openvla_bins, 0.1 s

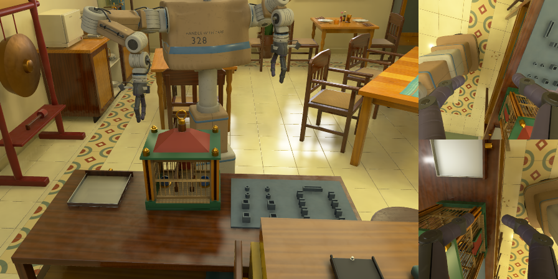R -286 -91 1478, -2 97 23, 9 -22 97, 39, tips 0 -28 146, 0 27 146. L 286 -265 1486, 1 88 47, 21 46 -86, 69, tips 0 43 146, 0 -42 147. Base. Camera 854, -1 -88 -47

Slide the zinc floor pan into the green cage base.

128 128 128 128 128 128 80 128 128 128 128 128 128 128 128 128 128 128 128 142 128 128 128 128 128 128 126 128 130
